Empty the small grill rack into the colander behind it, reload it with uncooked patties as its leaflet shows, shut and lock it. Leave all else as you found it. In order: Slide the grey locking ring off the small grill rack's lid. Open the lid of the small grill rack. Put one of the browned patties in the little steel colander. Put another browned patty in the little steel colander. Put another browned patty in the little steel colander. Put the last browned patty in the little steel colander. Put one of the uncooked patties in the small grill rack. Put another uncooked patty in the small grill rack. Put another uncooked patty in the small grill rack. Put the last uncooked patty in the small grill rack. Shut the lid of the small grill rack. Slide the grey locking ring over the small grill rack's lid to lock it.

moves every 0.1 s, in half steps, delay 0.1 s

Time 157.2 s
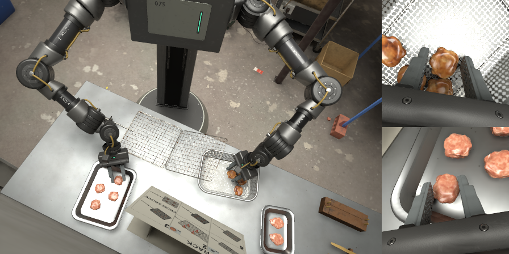C564 R454782318515568428402500480034e389705392 L572783327465593488467500595044e633687375

R506410508 L498414501499504503497
R529400531502498499500 L493392503499514507500
R556430563503494501500e504470483 L488404512501526513500
R574466581503492501500e523490477 L483424512503534516500
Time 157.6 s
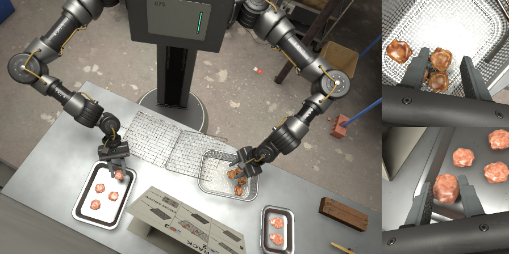C564 R457768323515569429402500479034e386699391 L571768327461592489473500596041e636680376

R584492588505490502500 L482440510501536517497
R586506591505492502500 L482450510501536517500
R587506595504492500500 L482454510501536517497
R585506594504492500500 L483456512502536519500
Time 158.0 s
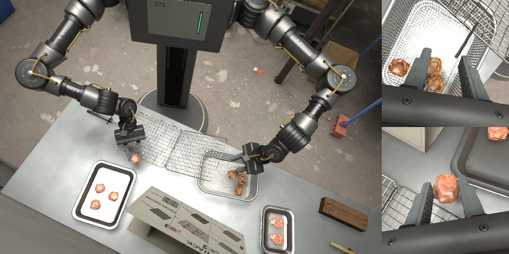C564 R473766340519571432404500473034e392699386 L568756329450587501496497600035e638675376

R580506589505492502500 L483460512501534517497
R572508576503492501500e623530457 L487466510502530514500
R564508562503494501500e636498447 L490472507501524513497
R557510556503494501500e669428427 L492478508502522510500
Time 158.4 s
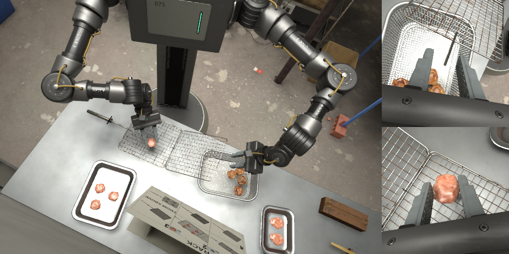C564 R488767356523572434405500468034e411706379 L565749331443581513519497598029e636672375

R555512557503494501500e723372425 L490474507500522511497
R552522560503496503500e759368453 L491472508500524511500
R552528560504496505500e761404502 L493470509501526513500
R539520544502498504500e687450523 L492476508500520511500e486482489
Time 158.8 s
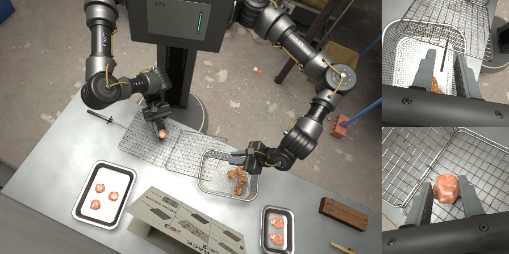C564 R499771368526573437407501464034e448689367 L563744333440576523534499594026e633669372

Re591478519
L494496502500502500500
R496502500 L496500500501500497497
R500502500501500502500
